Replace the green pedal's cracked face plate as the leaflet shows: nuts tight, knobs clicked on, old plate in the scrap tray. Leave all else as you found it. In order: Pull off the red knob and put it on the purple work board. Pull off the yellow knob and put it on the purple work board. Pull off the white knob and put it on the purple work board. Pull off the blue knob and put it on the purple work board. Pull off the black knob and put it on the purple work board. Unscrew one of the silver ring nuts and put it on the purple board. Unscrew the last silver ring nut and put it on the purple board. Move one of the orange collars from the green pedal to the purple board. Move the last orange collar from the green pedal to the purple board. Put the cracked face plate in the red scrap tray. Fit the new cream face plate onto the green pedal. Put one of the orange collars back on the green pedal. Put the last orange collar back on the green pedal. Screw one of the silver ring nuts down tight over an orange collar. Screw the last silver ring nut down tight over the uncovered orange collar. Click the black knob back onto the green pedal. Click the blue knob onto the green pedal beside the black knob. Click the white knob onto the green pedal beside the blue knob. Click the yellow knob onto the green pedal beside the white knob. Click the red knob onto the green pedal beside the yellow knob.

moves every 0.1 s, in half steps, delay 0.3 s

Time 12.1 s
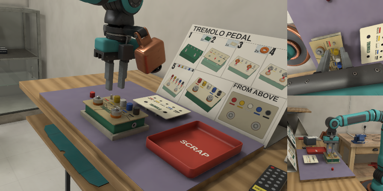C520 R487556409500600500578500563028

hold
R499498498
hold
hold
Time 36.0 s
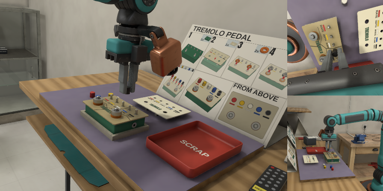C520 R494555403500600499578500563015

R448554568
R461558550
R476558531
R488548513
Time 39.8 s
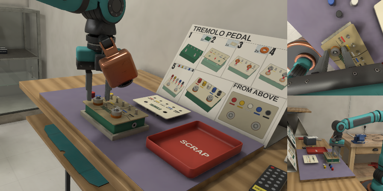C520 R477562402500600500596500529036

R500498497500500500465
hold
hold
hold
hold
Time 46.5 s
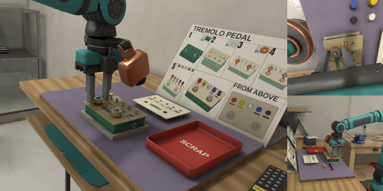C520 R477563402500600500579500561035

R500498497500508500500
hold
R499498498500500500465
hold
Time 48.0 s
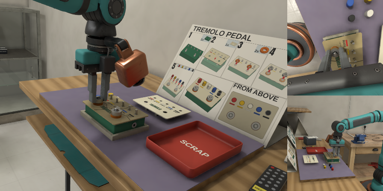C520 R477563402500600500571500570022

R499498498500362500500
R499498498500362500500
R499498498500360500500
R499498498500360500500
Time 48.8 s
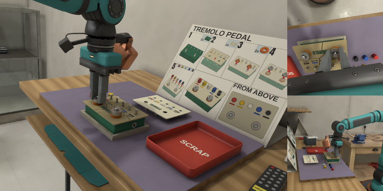C520 R477563402500600500423500563022

R499498498500362500500
R499498498500362500500
R499498498500362500500
R499498498500362500500
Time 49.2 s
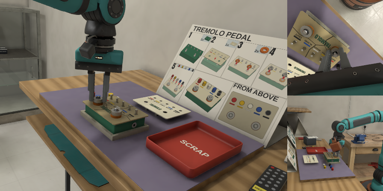C520 R477563402500600500401500485022

R499498498500360500500
R499498498500360500500
R499498498500366500500
R499498498500396500500
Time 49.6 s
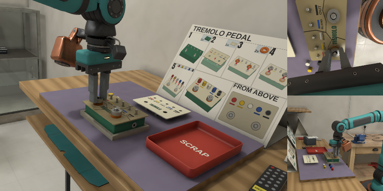C520 R477563402500600500444500417022

R499498498500432500500
R499498498500466500500
hold
hold
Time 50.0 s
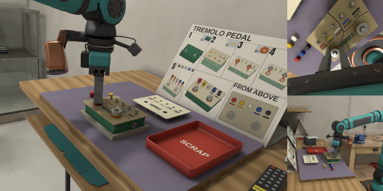C520 R477562402500600501520501402022

hold
hold
R499498498500500500513
hold
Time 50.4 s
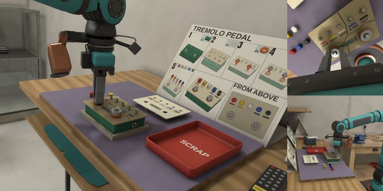C520 R477562402500600501534501406022

hold
hold
R499496498500524500500
R499498498500570500500
R499498498500610500500
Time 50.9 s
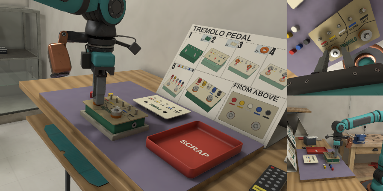C520 R477563402500600500534500406035

R499498498500630500500
R499498498500636500500
R497498497500638500500
R499498496500638500500
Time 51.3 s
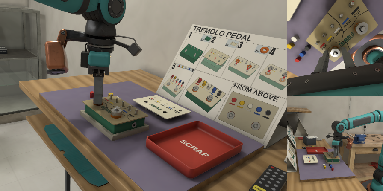C520 R477563402500600500501500400035

R500496497500638500500
R500496497500638500500
R499498498502638499500
R499498498502638499500
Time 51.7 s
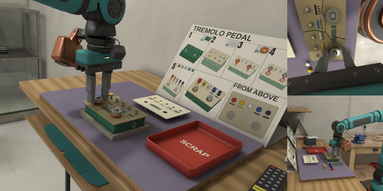C520 R477563402500600500427500431035

R499498498502638499500
R499498498500640500500
R499498498500640500500
R499498498500638500500
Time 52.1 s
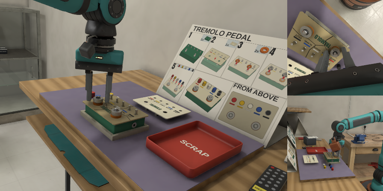C520 R477563402500600500400500508035

R499496498500638500500
R497496497500638500500
R499498498499638498500
R499498498499638498500
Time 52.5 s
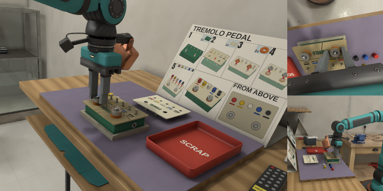C520 R477563402499600500439500579035

R499498498499638498500
R499498498500638500500
R499498498500638500500
R499498498500620500500
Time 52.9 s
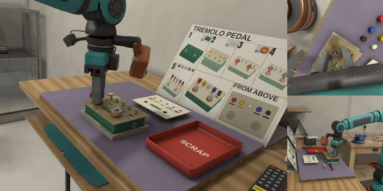C520 R477563402500600500518500598035

R499498498500586500500
R499496498500550500500
R500496497500524500500
hold
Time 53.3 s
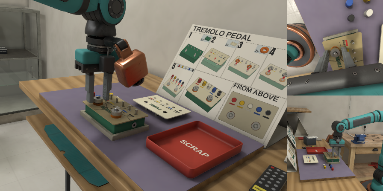C520 R477563402500600500584500554035

hold
R499498498500498500465
hold
hold
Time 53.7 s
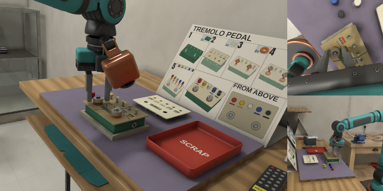C520 R477562402500600500594500534035

R499498498500500500500
hold
hold
hold
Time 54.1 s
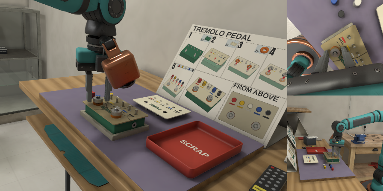C520 R477562402500600500594500535035

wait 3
R499498498500454500500
R499498498500408500500
R499498498500374500500
R499498498500364500500
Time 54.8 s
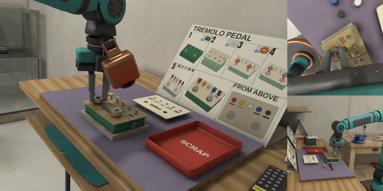C520 R477562402500600500594500535022

R499498498500362500500
R499498498500362500500
R499498498500362500500
R499498498500362500500
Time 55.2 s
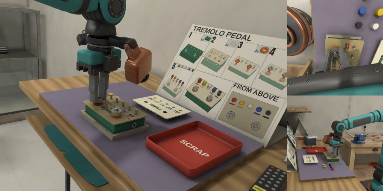C520 R477562402500600500546500589022

R499498498500362500500
R499498498500362500500
R499498498500362500500
R499498498500360500500
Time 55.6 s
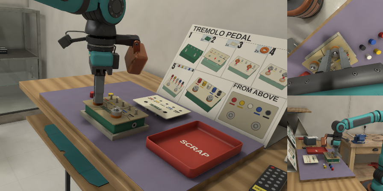C520 R477562402500600500465500594022

R499498498501360502500
R499498498501362502500
R499498498500362500500
R499498498500362500500
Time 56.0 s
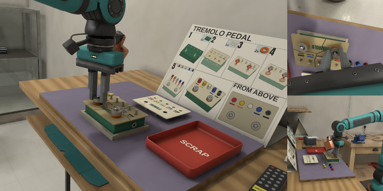C520 R477562402500600500407500537022

R499498498500362500500
R499498498500362500500
R499498498500362500500
R499498498500362500500
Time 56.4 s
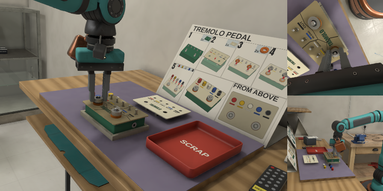C520 R477562402500600500410500455022

R499498498500360500500
R499498498500366500500
R499498498500396500500
R499498498500432500500
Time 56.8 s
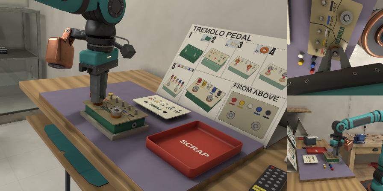C520 R477562402500600500473500404022

R499498498500466500500
hold
hold
hold
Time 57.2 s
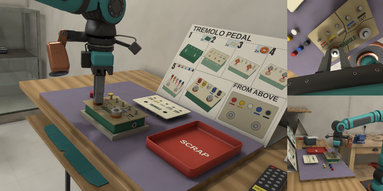C520 R477562402500600500531500405022

hold
R499498498500500500513
hold
hold
hold
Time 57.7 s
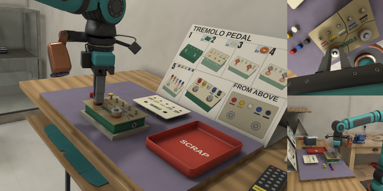C520 R477562402500600500534500406022

R499498498500524500500
R499498498500568500500
R499498498500608500500
R499496498500630500500
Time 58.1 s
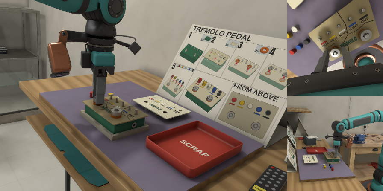C520 R477562402500600500533500406035

R499496498500636500500
R499498496500636500500
R499498496500636500500
R500498497500636500500
